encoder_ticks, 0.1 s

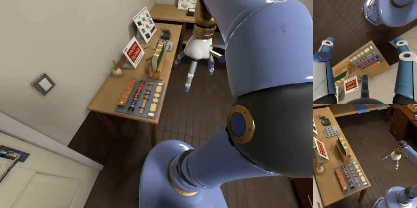R joints 8 -8 -4 97 -1 92 -101, 362 -63 1275, 0 0 -100, 0 100 0, 142, tips 0 -82 147, 71 41 147, -71 41 147. Torso joints 581. Base. Head -10 54. Camera 12 138 1596, 58 -10 -81, -18 -98 0
2135,1951,2007,3149,2042,3091,897,142,0,-82,147,71,41,147,-71,41,147,581,0,0,2048,1933,2661

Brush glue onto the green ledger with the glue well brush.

2135,1952,2007,3149,2042,3091,897,142,0,-82,147,71,41,147,-71,41,147,581,19,-57,2099,1934,2661
